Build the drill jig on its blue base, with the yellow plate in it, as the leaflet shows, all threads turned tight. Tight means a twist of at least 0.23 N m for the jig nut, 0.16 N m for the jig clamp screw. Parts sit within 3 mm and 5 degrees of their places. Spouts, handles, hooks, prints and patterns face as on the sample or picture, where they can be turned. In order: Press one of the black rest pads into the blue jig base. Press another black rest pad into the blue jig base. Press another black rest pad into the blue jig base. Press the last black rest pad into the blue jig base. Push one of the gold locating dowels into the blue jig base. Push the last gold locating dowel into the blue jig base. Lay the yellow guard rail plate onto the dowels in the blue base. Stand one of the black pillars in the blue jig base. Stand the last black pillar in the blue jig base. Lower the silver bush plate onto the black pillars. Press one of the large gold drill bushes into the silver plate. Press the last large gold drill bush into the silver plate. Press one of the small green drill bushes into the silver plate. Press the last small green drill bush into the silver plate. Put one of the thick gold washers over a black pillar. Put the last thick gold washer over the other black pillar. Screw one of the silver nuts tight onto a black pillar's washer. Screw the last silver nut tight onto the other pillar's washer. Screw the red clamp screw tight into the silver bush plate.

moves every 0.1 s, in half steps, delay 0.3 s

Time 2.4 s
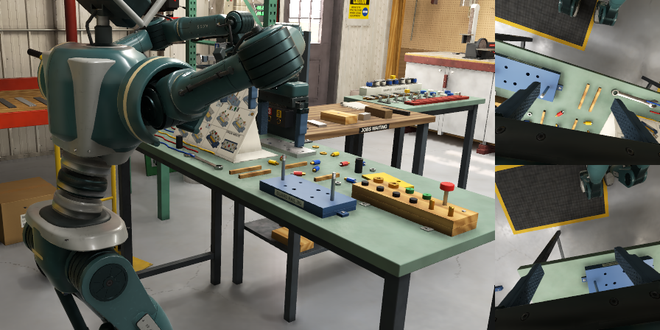C516 R521568548498600504438496578110e511516472 L495563627500600500435500576110e434519669

R512508495510510506500
R514510496510508506500e502548486
R516512501509508508500e506548490
R513514506509506508500e511548497
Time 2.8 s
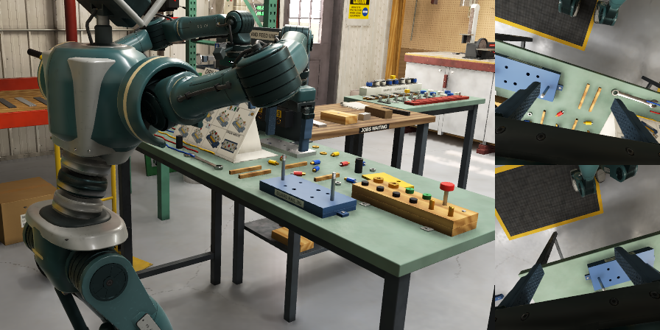C516 R524568546495599511445489583110e511523468 L495563627500600500435500576110e434519669

R511514512509504508500e516548503
R509514516507502507500e520548507
R508514521506500508500e525546514
R507514525505498507500
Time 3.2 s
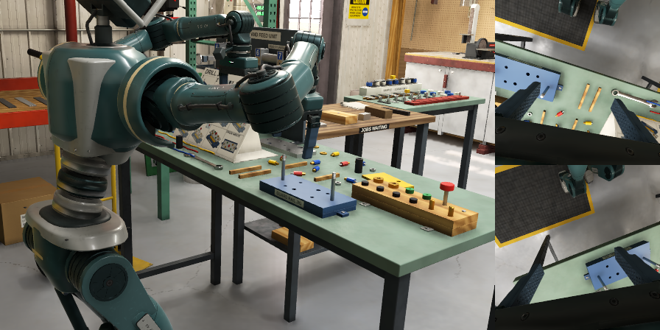C516 R526571547490598518450479584110e512533466 L495563627500600500435500576110e434519669

R506514529503496505500e530538527
R505510534502494504500e533528532 Le499496499
R505508537500492503500e533520535
R504504541497490500500e537512543 Le499498499
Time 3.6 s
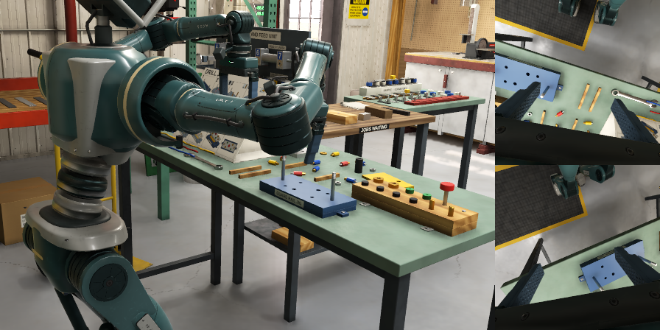C516 R528574551485596522451473583110e517542469 L495563627500600500435500576110e434519669

R504502538494490498500e538502545
R503500532494490495500e532496542
R505496531493490493500e529490542
R506496529491490492500e525482541 Le501506501
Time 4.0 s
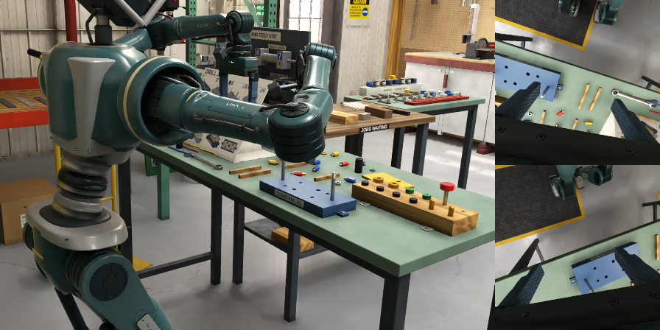C516 R529575559482596520446473580110e524547477 L496563627500600500435500576110e433518668

R506496527491492492500e521478537
R508492521491494489500e518478534
R508490518489494488500e516476533
R509492514489496488500e512470529
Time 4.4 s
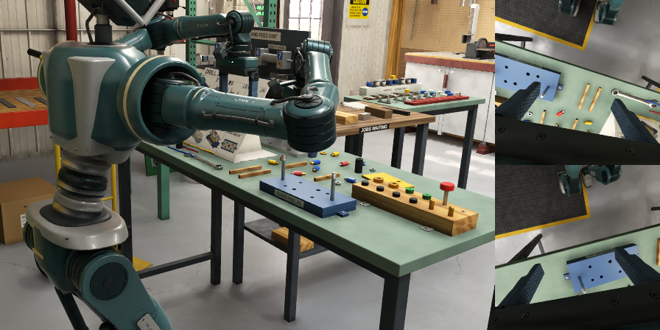C516 R530575565486598513439481577110e530545486 L495563627500600500435500576110e434518669

R509490511490496491500e508470524
R509490508492498491500e507478519
R507492507494498492500e505482515
R506494505495498493500e502480513
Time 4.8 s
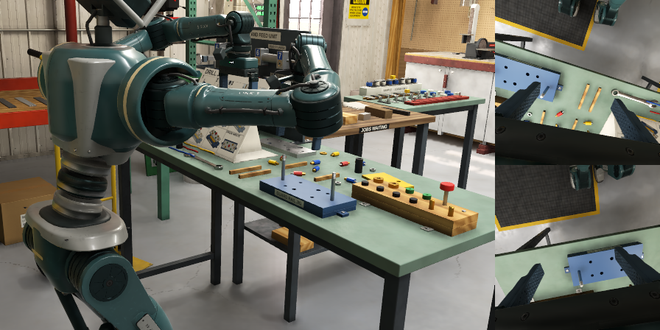C516 R532573569494600505436492576110e533540493 L495563627500600500435500576110e434519669

R504494504496500496500
R503496503497500497500
hold
hold
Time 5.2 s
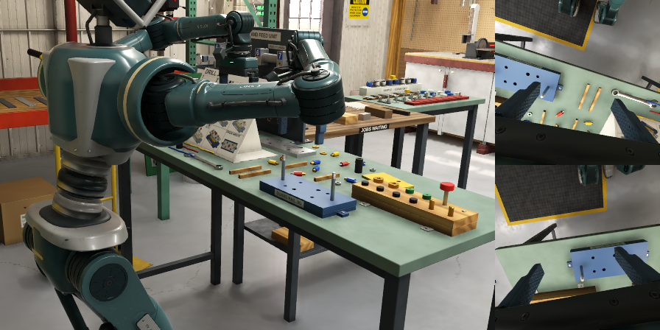C516 R533571570499600501434499575110e535535496 L495563627500600500435500576110e434519669

R507504501500502500460 L490502505
R516512503500506500460 L479504511500498500500
R529522510500510500460 L462508522500496500500
R543532514500514500460 L442514532500494500500
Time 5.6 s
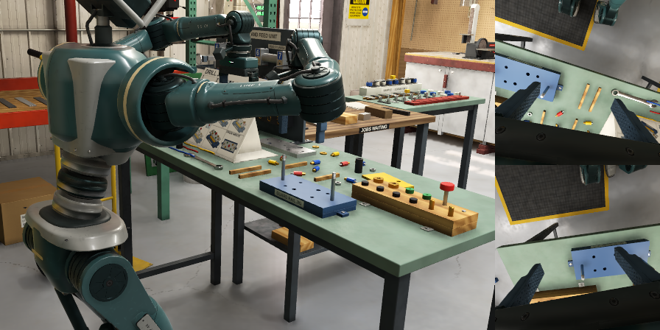C516 R534571570500600500434500575110e535534497 L495563627500600500435500576110e434519668

R559542518500520500460 L425518543500492500500
R571550520499524499460 L412520548500490500500
R575554521500526497463 L407520551499490501500
R575552521501524499500 L407520551499490501500e400518540
